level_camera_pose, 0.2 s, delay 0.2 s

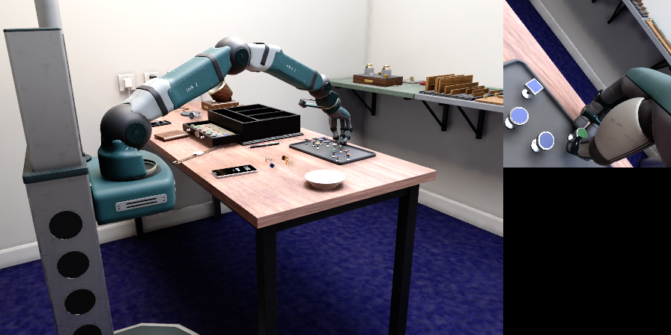R 298 392 1464, 7 100 0, 75 -5 66, 11, tips 15 33 125, 21 60 125, 4 58 126. Base. Camera 419, -1 31 95, 100 3 0
R575598616507600500575495566011t500500500i500500500m500500500 B500500500

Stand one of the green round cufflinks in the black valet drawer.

R575598616507600500574495567000t500504499i500499500m500500499
